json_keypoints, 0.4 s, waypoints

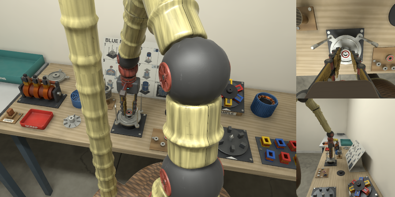R 364 402 897, 0 0 -100, 38 -93 0, 30. Base. Camera -227 -27 1614, 65 37 -66, 52 -85 4
{"arm": {"points": [364.3, 401.3, 1016.5, 355.0, 425.0, 896.6, 373.6, 378.9, 896.4]}, "base": [0.0, 0.0, 0.000]}

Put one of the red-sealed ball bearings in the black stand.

{"arm": {"points": [365.4, 401.4, 1007.8, 358.0, 420.1, 887.9, 372.7, 383.8, 887.8]}}
